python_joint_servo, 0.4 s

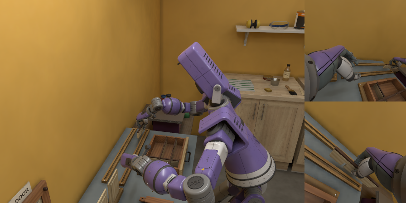R joints 56 46 -30 109 29 -83 31, 542 -281 111, 0 -17 -98, 100 -1 0, 3, tips 16 40 124, 21 58 124, 4 58 124, -10 40 66. L joints 73 81 -65 121 -81 18 -138, 465 169 207, 0 -82 -58, -100 0 0, 28, tips 15 -25 124, 24 -69 126, 6 -68 125, -10 -40 66. Torso joints 444. Base. Camera 122 1157 1005, 21 -88 -42, -97 -23 -1
right.servo_j([0.974, 0.809, -0.532, 1.905, 0.498, -1.445, 0.538])
right.gripper.move(0.003)
right.move_thumb(0.016, 0.040, 0.124)
right.move_index(0.021, 0.058, 0.124)
right.move_middle(0.004, 0.058, 0.124)
right.move_ring(-0.010, 0.040, 0.066)
left.servo_j([1.274, 1.408, -1.136, 2.106, -1.420, 0.316, -2.410])
left.gripper.move(0.028)
left.move_thumb(0.015, -0.025, 0.124)
left.move_index(0.024, -0.069, 0.126)
left.move_middle(0.006, -0.068, 0.125)
left.move_ring(-0.010, -0.040, 0.066)
torso.move(0.444)
base.move(0.000, 0.000, 0.000)

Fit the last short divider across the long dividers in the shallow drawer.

right.servo_j([1.009, 0.823, -0.543, 1.918, 0.526, -1.472, 0.546])
right.gripper.move(0.000)
right.move_thumb(0.017, 0.061, 0.115)
right.move_index(0.021, 0.049, 0.120)
right.move_middle(0.004, 0.049, 0.120)
left.gripper.move(0.029)
left.move_index(0.024, -0.069, 0.125)
